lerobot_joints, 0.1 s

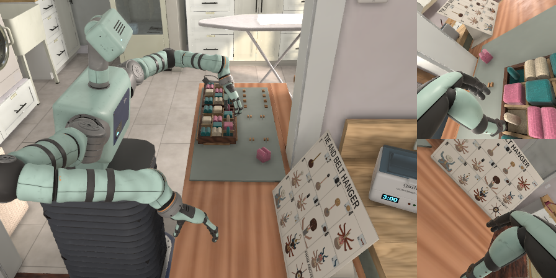R joints 81 123 -81 130 -111 46 -154, 416 -418 144, 0 0 -100, 100 0 0, 81, tips 13 -10 103, 18 89 104, 3 90 105. L joints 39 79 -23 111 112 -72 8, 491 294 101, -2 0 -100, -68 73 2, 49, tips 13 -9 105, 18 -70 106, 3 -71 105. Torso joints 195. Base. Camera 516 -1000 849, -8 82 -57, 100 8 -3
{"right_j1.pos": 80.7, "right_j2.pos": 122.5, "right_j3.pos": -81.0, "right_j4.pos": 129.7, "right_j5.pos": -111.5, "right_j6.pos": 46.0, "right_j7.pos": -154.4, "right_grip.pos": 100, "right_thumb_x.pos": 12.6, "right_thumb_y.pos": -10.3, "right_thumb_z.pos": 103.3, "right_index_x.pos": 17.8, "right_index_y.pos": 89.0, "right_index_z.pos": 104.3, "right_middle_x.pos": 3.4, "right_middle_y.pos": 89.6, "right_middle_z.pos": 105.3, "left_j1.pos": 39.4, "left_j2.pos": 79.4, "left_j3.pos": -22.8, "left_j4.pos": 110.9, "left_j5.pos": 111.9, "left_j6.pos": -72.3, "left_j7.pos": 8.2, "left_grip.pos": 61, "left_thumb_x.pos": 13.0, "left_thumb_y.pos": -8.5, "left_thumb_z.pos": 104.8, "left_index_x.pos": 17.7, "left_index_y.pos": -70.5, "left_index_z.pos": 105.6, "left_middle_x.pos": 3.2, "left_middle_y.pos": -70.7, "left_middle_z.pos": 105.2, "t1.pos": 195.4, "forward.pos": 0.0, "left.pos": 0.0, "turn_left.pos": 0.0}

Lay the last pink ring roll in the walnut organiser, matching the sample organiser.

{"right_j1.pos": 80.7, "right_j2.pos": 122.6, "right_j3.pos": -81.0, "right_j4.pos": 129.7, "right_j5.pos": -111.4, "right_j6.pos": 45.9, "right_j7.pos": -154.4, "right_grip.pos": 100, "right_thumb_x.pos": 12.6, "right_thumb_y.pos": -10.3, "right_thumb_z.pos": 103.3, "right_index_x.pos": 17.8, "right_index_y.pos": 89.0, "right_index_z.pos": 104.3, "right_middle_x.pos": 3.4, "right_middle_y.pos": 89.6, "right_middle_z.pos": 105.3, "left_j1.pos": 44.9, "left_j2.pos": 76.3, "left_j3.pos": -28.2, "left_j4.pos": 113.2, "left_j5.pos": 100.4, "left_j6.pos": -71.9, "left_j7.pos": 25.2, "left_grip.pos": 62, "left_thumb_x.pos": 13.0, "left_thumb_y.pos": -8.3, "left_thumb_z.pos": 104.8, "left_index_x.pos": 17.7, "left_index_y.pos": -70.6, "left_index_z.pos": 105.6, "left_middle_x.pos": 3.2, "left_middle_y.pos": -70.8, "left_middle_z.pos": 105.2, "t1.pos": 195.4, "forward.pos": 0.1, "left.pos": 0.1, "turn_left.pos": 0.0}
